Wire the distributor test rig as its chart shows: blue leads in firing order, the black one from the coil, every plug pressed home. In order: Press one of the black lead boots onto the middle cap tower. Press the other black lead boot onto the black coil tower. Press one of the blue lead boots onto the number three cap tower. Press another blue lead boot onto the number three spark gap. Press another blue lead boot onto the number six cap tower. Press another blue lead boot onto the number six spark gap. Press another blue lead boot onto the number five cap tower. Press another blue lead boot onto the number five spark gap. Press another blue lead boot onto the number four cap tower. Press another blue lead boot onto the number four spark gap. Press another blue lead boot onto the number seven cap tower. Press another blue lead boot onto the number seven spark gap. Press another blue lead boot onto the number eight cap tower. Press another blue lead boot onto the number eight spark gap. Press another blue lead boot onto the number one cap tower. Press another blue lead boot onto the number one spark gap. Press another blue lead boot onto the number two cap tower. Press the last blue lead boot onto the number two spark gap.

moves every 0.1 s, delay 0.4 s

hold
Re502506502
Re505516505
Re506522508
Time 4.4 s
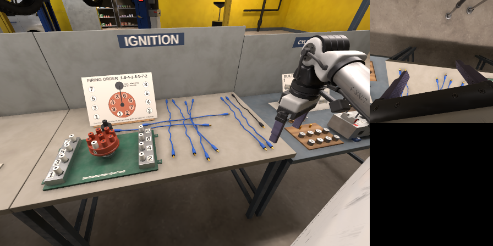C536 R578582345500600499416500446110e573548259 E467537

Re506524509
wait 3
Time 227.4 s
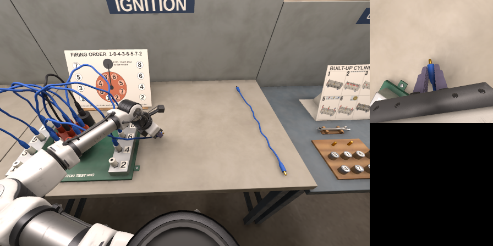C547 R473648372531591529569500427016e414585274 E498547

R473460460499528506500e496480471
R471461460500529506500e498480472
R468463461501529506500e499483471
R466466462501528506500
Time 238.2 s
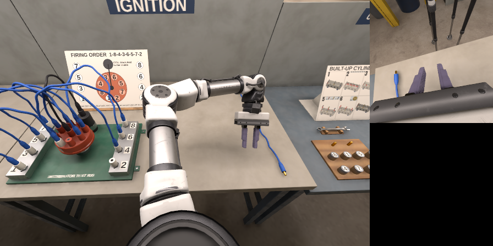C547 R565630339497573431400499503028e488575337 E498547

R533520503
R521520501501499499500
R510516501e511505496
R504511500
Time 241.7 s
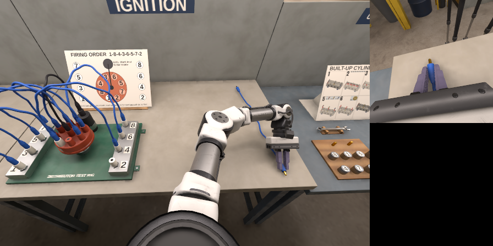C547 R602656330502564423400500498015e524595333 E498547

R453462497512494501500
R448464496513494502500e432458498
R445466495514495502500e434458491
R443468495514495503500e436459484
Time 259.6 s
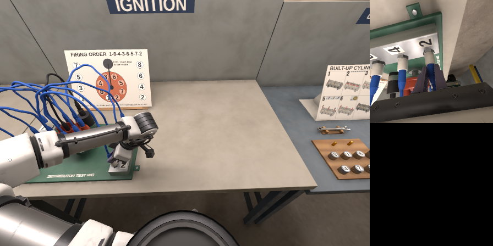C547 R433636332434575498503500400016e415558271 E498547

hold
hold
hold
hold
hold
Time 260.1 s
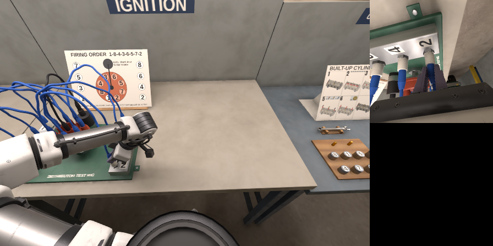C547 R433636332435576498503500400016e415558270 E498547

R501499500
R506495500
R513491500
R522485501
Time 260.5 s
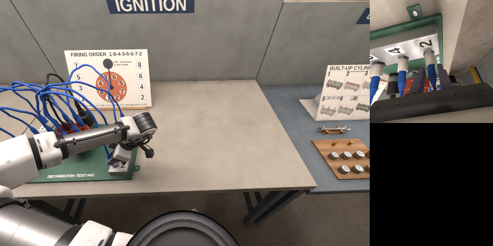C547 R433637332436576498503500400029e415559270 E498547

R528479501e508488517
R534472502e516471523
R536467502e519466523
R533467501
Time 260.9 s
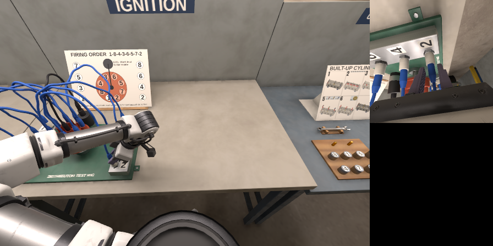C547 R435635332436577498503500400029e415558271 E498547

R528471501
R521477501
R516483501
R510489500
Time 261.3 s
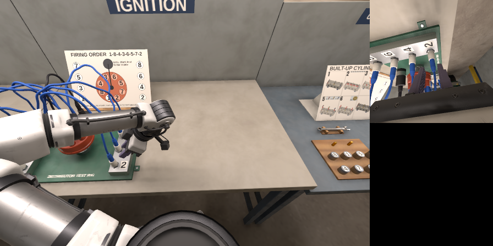C547 R449624332435576498503500400029e421549279 E498547

R506493500
hold
hold
R500500500
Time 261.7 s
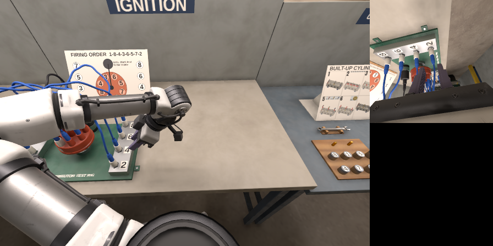C547 R459613333436577498503500400029e424544284 E498547

hold
hold
hold
hold
R500501501
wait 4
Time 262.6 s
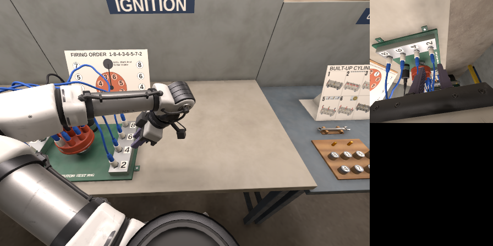C547 R460611333436577498503500400029e425544285 E498547

hold
hold
hold
hold
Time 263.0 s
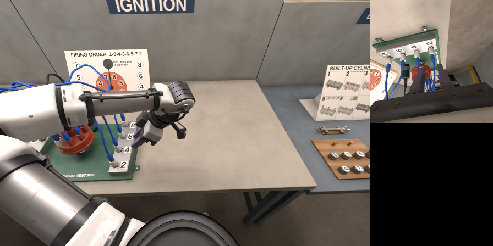C547 R460612333436577498503500400029e425544285 E498547

hold
hold
hold
hold
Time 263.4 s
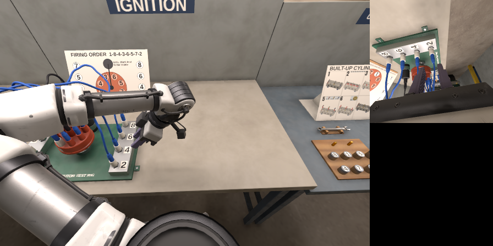C547 R460612333436577498503500400029e425544285 E498547

done
